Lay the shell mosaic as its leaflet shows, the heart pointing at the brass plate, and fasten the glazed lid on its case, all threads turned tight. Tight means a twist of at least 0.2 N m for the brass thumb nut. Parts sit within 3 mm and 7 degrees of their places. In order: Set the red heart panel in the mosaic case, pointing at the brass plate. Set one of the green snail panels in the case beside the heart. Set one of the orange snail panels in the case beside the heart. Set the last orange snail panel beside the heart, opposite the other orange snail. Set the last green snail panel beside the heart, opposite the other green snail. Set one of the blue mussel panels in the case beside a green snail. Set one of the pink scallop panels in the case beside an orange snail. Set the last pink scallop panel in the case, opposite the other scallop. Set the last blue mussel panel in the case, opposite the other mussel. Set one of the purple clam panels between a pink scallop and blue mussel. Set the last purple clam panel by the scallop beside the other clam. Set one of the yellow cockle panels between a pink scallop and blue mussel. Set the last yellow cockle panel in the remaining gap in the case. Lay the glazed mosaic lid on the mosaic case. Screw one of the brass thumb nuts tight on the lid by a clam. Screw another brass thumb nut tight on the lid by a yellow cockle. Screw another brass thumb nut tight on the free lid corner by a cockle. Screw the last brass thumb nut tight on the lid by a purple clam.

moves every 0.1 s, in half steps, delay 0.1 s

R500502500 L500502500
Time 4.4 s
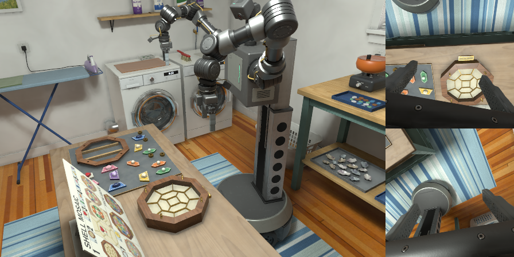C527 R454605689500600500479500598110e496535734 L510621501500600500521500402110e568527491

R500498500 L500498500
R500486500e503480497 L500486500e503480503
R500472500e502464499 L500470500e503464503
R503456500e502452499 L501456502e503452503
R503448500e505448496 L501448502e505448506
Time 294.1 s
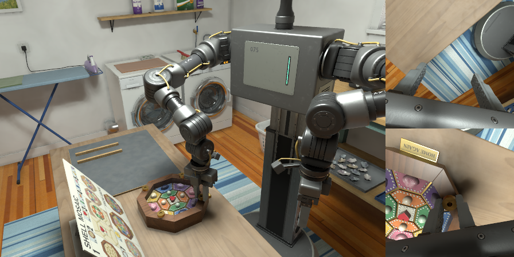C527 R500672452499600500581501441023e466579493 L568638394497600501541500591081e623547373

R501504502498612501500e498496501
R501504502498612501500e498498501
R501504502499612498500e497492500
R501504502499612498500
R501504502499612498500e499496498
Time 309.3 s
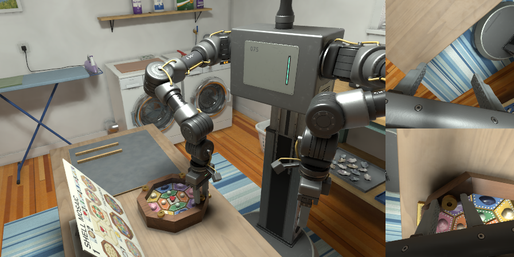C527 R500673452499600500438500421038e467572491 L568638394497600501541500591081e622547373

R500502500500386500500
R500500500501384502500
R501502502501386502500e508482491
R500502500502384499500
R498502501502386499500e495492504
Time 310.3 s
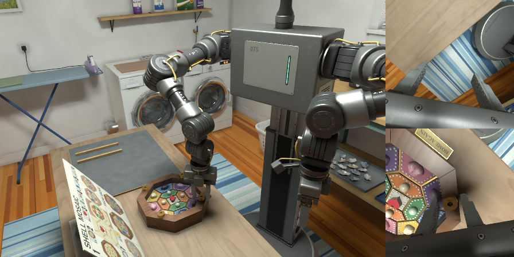C527 R500673452499600500598501481038e470565487 L568638394497600501541500591081e622547373

R500502500500386500500
R500504500500386500500e498492501
R500502500500386500500e500494497
R500502500501386502500e497498503
R500502500501386502500e498496501
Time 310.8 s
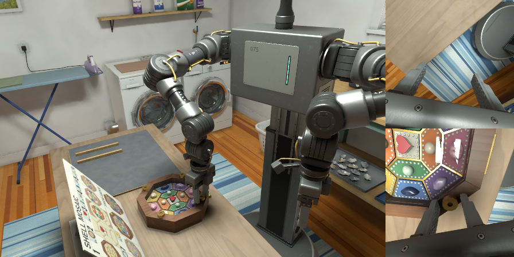C527 R500673452499600500560501580038e469565488 L568638394497600501541500591081e622547373

R499500498500384500500e497492503
R501504502500386500462
R500502500500386500500
R500502500501394502500
R500502500503430500500
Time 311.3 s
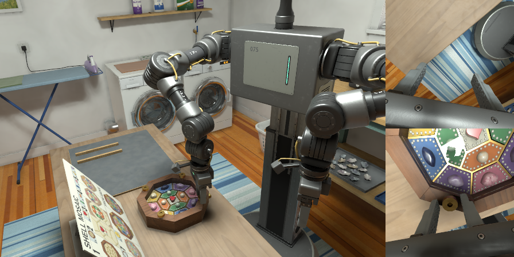C527 R500673452499600499473501596038e470563487 L568638394497600501541500591081e622547373

hold
R500502500500496500500
hold
hold
hold
R500502500499544498500
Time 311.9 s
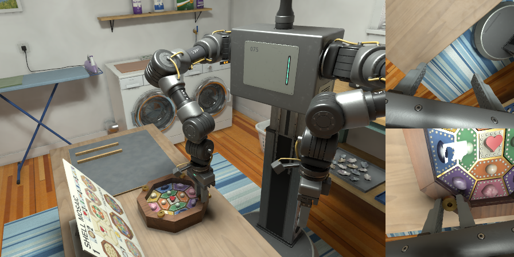C527 R500673452499600500445500584024e472561485 L568638394497600501541500591081e622547373

R500502500499590498500
R500502500499614498500
R500502500499614498500
R500502500497614500500
R500502500497614500500
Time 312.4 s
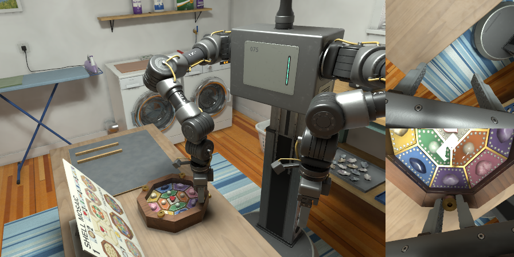C527 R500673452499600500513500599023e469567488 L568638393497600501541500591081e623547373

R500502500497614500500
R500502500497614500500
R500502500498614501500
R500502500498614501500
R499502498498614501500e495520510
